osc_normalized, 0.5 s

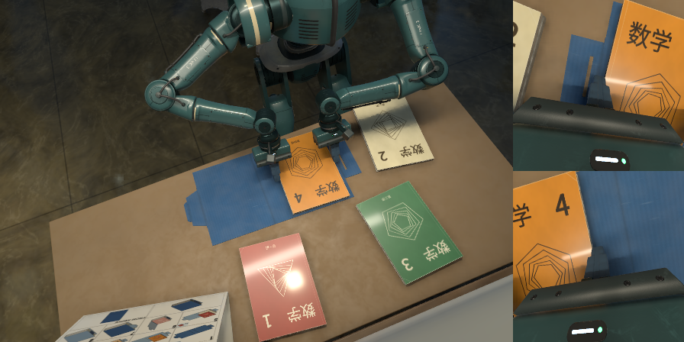R 375 -267 818, 43 -4 -90, -4 -100 2, 0. L 382 -65 818, 44 2 -90, -2 -100 -3, 0. Base. Camera 878 -410 1878, -46 7 -89, 33 94 -9

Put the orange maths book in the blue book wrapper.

[-0.001, -0.093, 0.011, 0.000, 0.000, 0.000, 1.00, -0.002, 0.093, 0.013, 0.000, 0.000, 0.000, 0.99, 0.000, 0.000, 0.000]
